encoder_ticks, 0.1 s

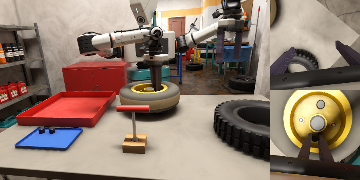R joints 99 26 -85 114 101 -95 -23, 359 -60 946, 0 0 -100, -93 -38 0, 20. L joints 121 44 -97 88 -68 105 -114, 470 250 1078, 0 0 -100, -34 94 0, 128. Torso joints 304. Base. Camera 1153 -347 1197, -93 21 -29, 24 97 -6
3174,2343,1083,3343,3199,969,1781,20,3428,2545,942,3044,1275,3246,746,128,304,0,0,2048

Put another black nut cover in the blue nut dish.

3181,2341,1090,3339,3209,961,1781,15,3428,2545,942,3045,1275,3246,746,128,304,0,0,2048
